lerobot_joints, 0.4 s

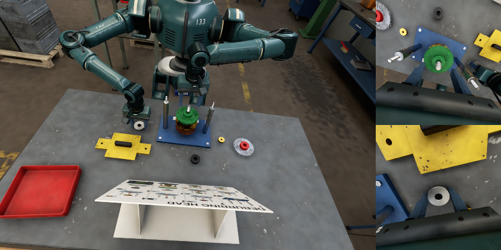R joints 81 41 -102 105 -101 75 -114, 426 -163 14, -1 0 -100, 0 -100 0, 51. L joints 109 25 -101 103 -74 84 -97, 421 57 200, 1 0 -100, 14 -99 0, 63. Torso joints 429. Base. Camera 949 25 713, -63 5 -78, -7 99 12
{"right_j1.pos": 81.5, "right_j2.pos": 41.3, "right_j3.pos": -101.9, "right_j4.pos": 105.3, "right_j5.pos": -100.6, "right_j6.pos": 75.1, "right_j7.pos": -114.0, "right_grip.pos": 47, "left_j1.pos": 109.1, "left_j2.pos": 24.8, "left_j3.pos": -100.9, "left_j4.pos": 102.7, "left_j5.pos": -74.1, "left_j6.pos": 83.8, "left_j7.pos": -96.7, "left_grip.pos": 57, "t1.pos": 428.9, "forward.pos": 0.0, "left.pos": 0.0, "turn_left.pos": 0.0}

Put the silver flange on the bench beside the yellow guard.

{"right_j1.pos": 81.3, "right_j2.pos": 41.2, "right_j3.pos": -102.0, "right_j4.pos": 105.1, "right_j5.pos": -100.8, "right_j6.pos": 74.9, "right_j7.pos": -114.1, "right_grip.pos": 36, "left_j1.pos": 106.6, "left_j2.pos": 24.6, "left_j3.pos": -102.1, "left_j4.pos": 103.3, "left_j5.pos": -76.6, "left_j6.pos": 81.8, "left_j7.pos": -103.7, "left_grip.pos": 57, "t1.pos": 428.9, "forward.pos": 0.0, "left.pos": 0.0, "turn_left.pos": 0.0}
